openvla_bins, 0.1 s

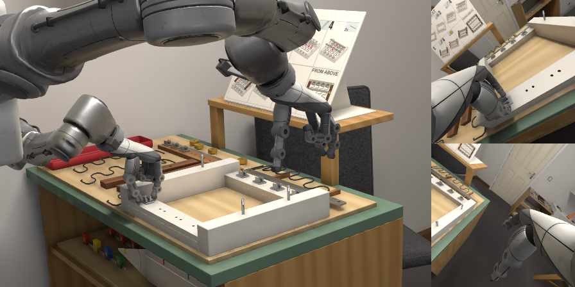R 147 23 1237, 5 96 26, 81 -19 55, 104, tips 9 -10 133, 26 112 135, 7 113 135, -11 43 72. L -155 116 1612, 8 96 29, -80 23 -56, 10, tips 16 -32 134, 17 -69 135, 7 -48 69, -11 -46 62. Base. Camera 592, -5 -96 -26

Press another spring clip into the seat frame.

128 128 128 128 128 128 255 128 128 128 128 128 128 128 128 128 128 128 128 128 127 128 128 128 128 37 128 128 128 128 128 128 128 128 130 128 128 129 128 128 128
